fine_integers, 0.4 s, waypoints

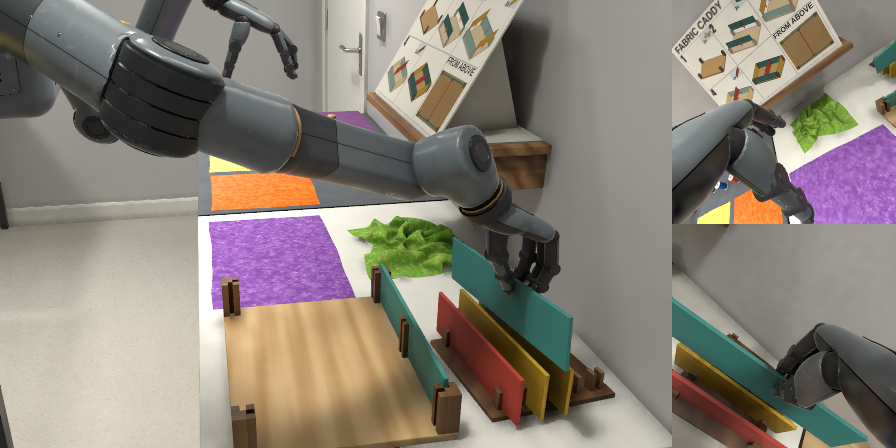R 693 -346 983, 5 0 -100, 100 7 5, 0, tips 16 39 123, 24 56 125, 6 54 124, -13 53 121. L 448 176 1182, 0 0 -100, -100 0 0, 96, tips 17 13 122, 29 -106 123, 6 -107 125, -18 -107 121. Base. Camera 231 -1085 1416, 25 89 -38, 96 -27 0
69284,-34552,98324,21181,22718,593,0,1635,3861,12334,2425,5556,12485,560,5446,12427,-1311,5306,12073,44817,17625,118231,22210,-22211,-14,9600,1686,1266,12195,2906,-10601,12348,560,-10693,12458,-1799,-10701,12100,0,0,0

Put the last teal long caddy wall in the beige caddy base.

55164,-31309,98502,21767,22557,1275,0,2047,6823,10904,2323,3735,11676,560,4605,12032,-1315,4958,11908,44745,17617,118263,22215,-22216,2,9600,1686,1266,12195,2906,-10601,12348,560,-10693,12458,-1799,-10701,12100,5,0,-2
